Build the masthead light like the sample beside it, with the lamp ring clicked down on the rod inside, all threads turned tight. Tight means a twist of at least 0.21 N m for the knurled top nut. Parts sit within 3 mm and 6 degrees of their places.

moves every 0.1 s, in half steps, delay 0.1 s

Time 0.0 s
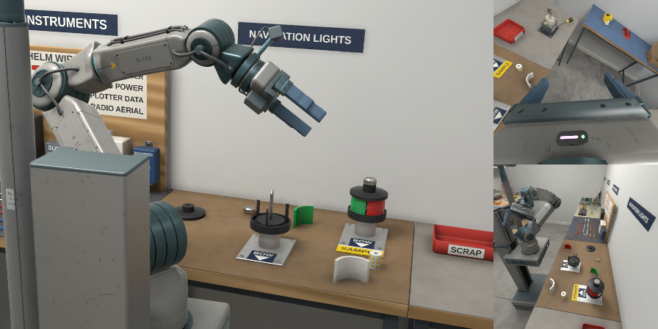C516 R532559517580557482509458410110e408554559

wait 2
R502502499496498502500
R501502497492494506500
R503504497486490508500
R504506494482484513500
R506510493476480515500
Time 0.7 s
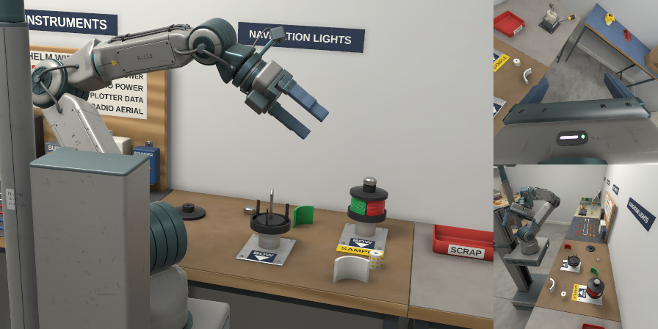C516 R532559517579559482516452414110e408553558

R507510490471476518500
R509512491465470520500
R511514491460464524500e510456458
R515518489457458526500e514452454
R517520488451452528500e518448448
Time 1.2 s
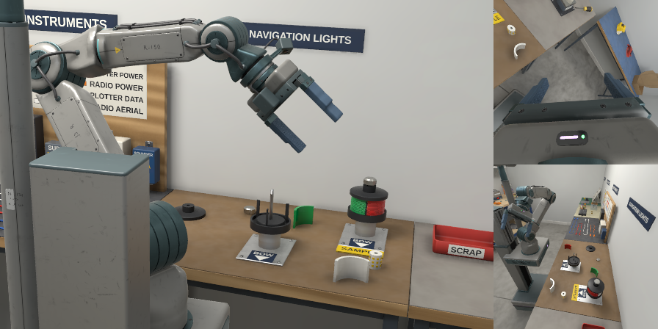C516 R534562514572567483545435439110e409544549

R519520489448446530500e521446440
R522522490447440533500e529444437
R527526492443434534500
R531528495440428533500
R534530498439422534500
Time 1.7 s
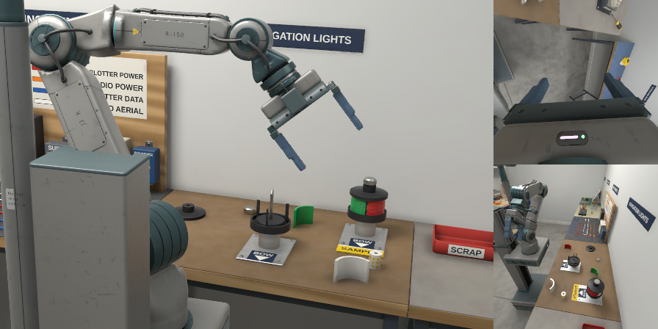C516 R540568512561577484579438505110e415530534

R538532501439418534500
R542534505436412533500e566456437
R544538511436406533500e573460443
R547542516436402533500e580464444
R551544521436400533500
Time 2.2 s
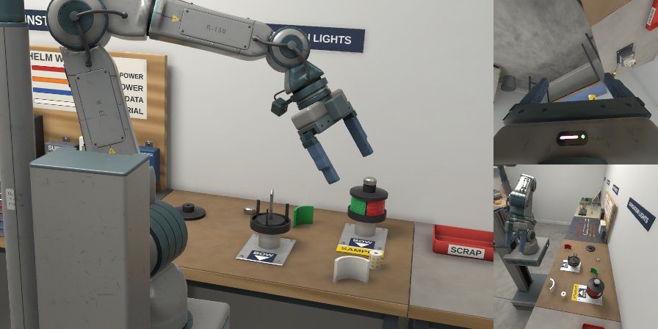C516 R549577514551584482553485583110e431518517

R554548528438398532500
R554550537440394531500
R553554544441394529500
R553556549442392528500
R549558555442394526500
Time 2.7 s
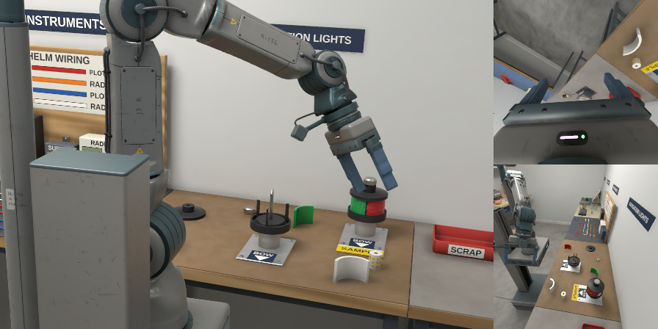C516 R563589522546586480464539585110e455511505

R547560560445394525500
R541562567447396524500
R536564571450400520500
R533566573454402519500
R526564574455406518500
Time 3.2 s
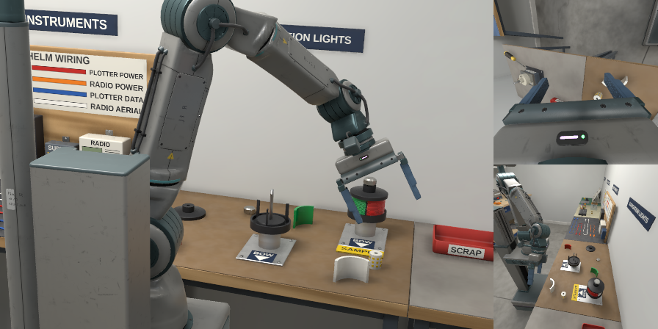C516 R573605539546586481412547500110e481513503

R520562574458410514500e576526523
R516562574462416513500
R510558570466422511500
R507554565468430508500
R503550560472436506500
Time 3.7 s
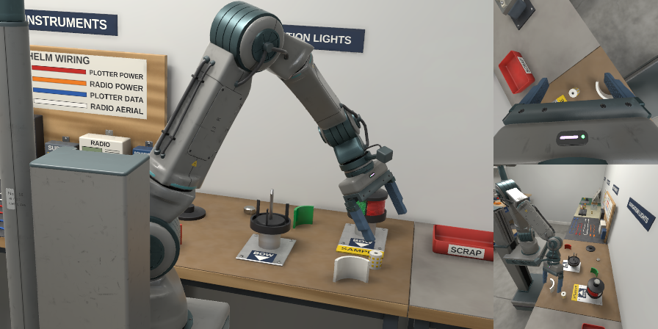C516 R577621557548587487437524426110e500520509

R499546555475442507500
R497542547478450505500
R496536541482458504500
R496528535486466502500
R498520525490474502500
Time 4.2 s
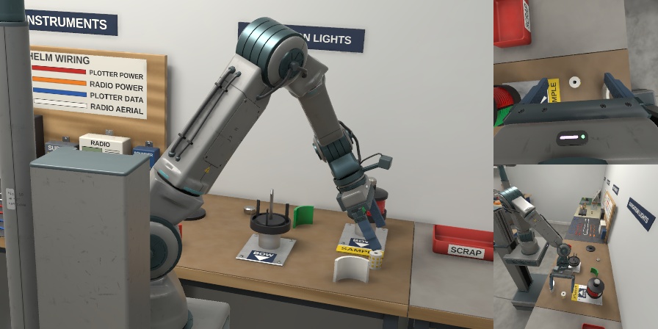C516 R577631570549587491476504403110e511527514

R498514516494484501500
R500506509496492500500
R499502503498496501500
hold
R499500498
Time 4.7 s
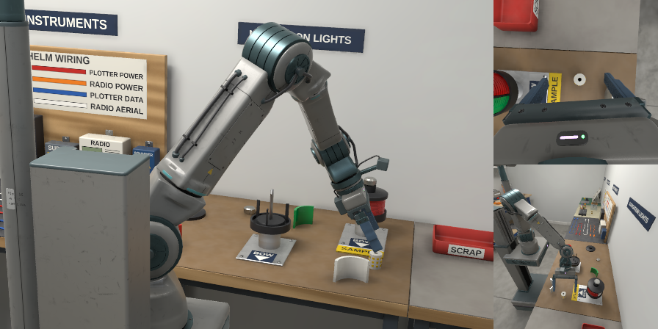C516 R576634573549587493487499401110e513529517

hold
hold
hold
R503506497500500500460
R506514495500500500460
R512528492500500500460
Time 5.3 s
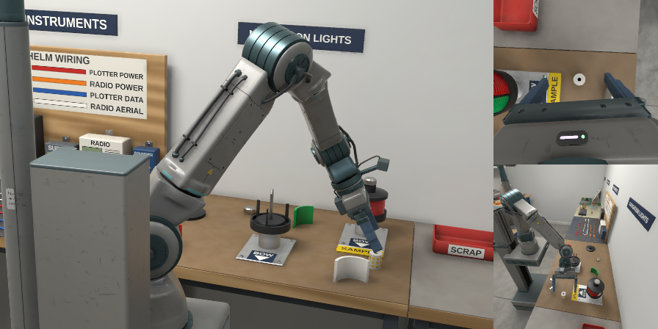C516 R577634572549587493487500401110e513529516

R512538492
R510544493500500500460
R506542495500500500480
R504532498
R500520500
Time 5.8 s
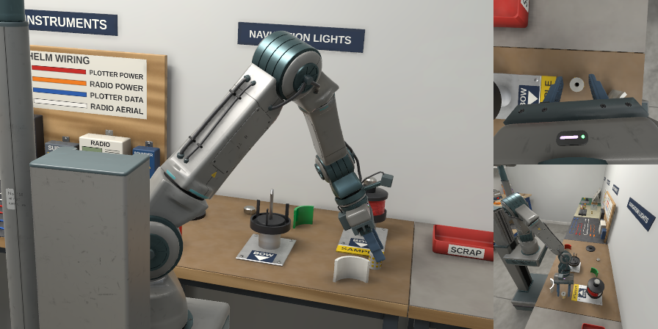C516 R579643571549587493486500401050e518533519

R500510500
hold
hold
R499498498500500500460
R499498498500500500460
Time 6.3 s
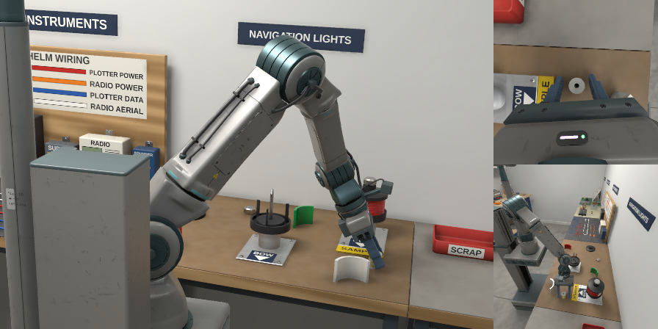C516 R579646571549587493487500401050e519534520

R500500500500500500460
hold
hold
hold
R496484502
R489462505
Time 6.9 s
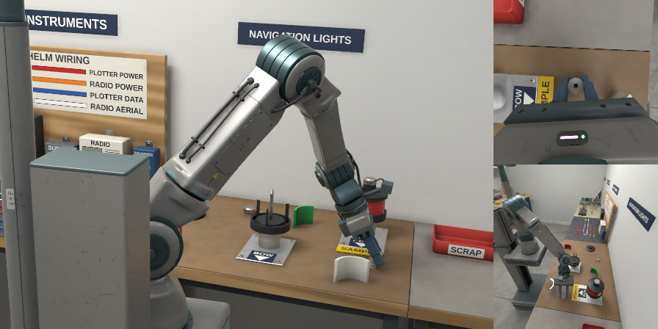C516 R579646571549587493486500401026e519534519

R468430512500494500500
R443408524500488500500
R415394536500484500500e414442475
R395392545500480500500e403444475
R385392547500478500500e395448477
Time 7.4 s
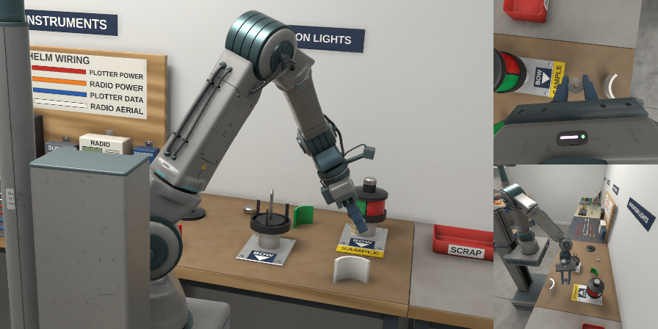C516 R566626576550587497495500400026e506524515

R380396550500478500500e390454479
R380410550500478500500e397466485
R381432551500476500500
R381462551501476502500
R381486551501476502500
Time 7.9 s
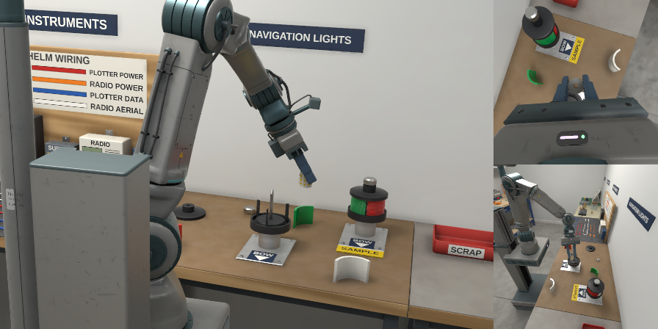C516 R536604588550586508515500401026e480514510

R388502548499478503500
R401508542498480501500
R426516531500486500500
R452522519501492502500
R478518510501496502500
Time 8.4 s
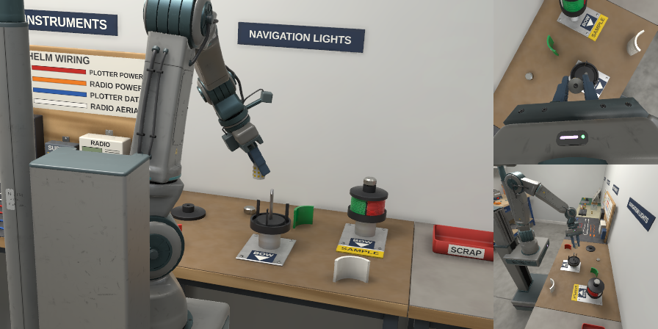C516 R512605597548586515531500405026e472513512

hold
hold
hold
hold
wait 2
R511502495
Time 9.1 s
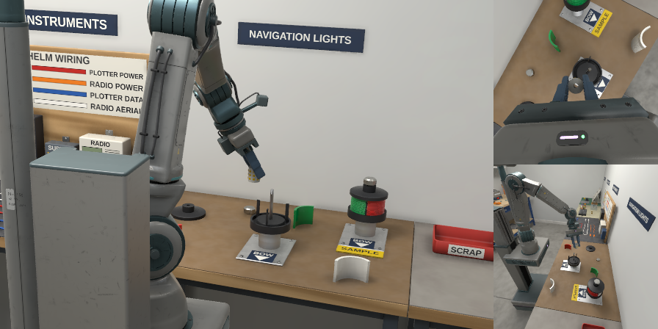C516 R510607598547587516532500405026e473513513

R521504488
R539506480
R548506476
R545506478
R532506483
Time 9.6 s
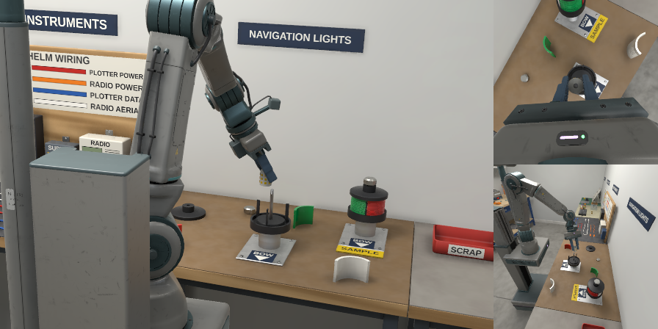C516 R518608594547587516532500405026e473513511

R515508493
R504508498
R498510501
R500508500
R500510500
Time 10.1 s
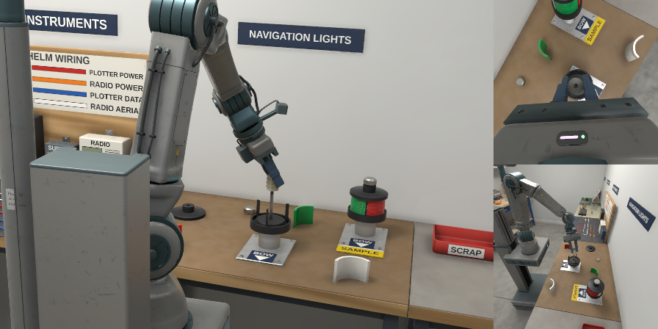C516 R521610593547587516532500405026e474513511

R500510500e516502502
hold
hold
R500500500
hold
hold
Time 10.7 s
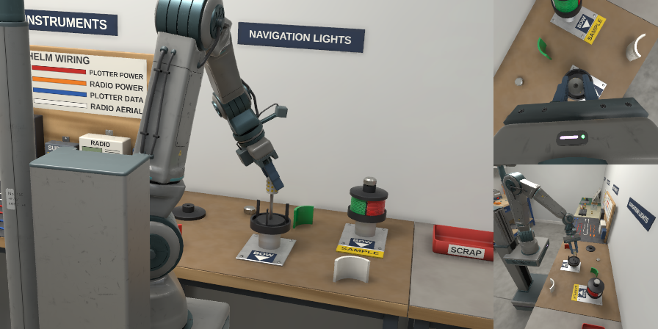C516 R521612593547587516532500405026e477513512

R500510500
R500518500
R500516500
hold
hold
R500508500
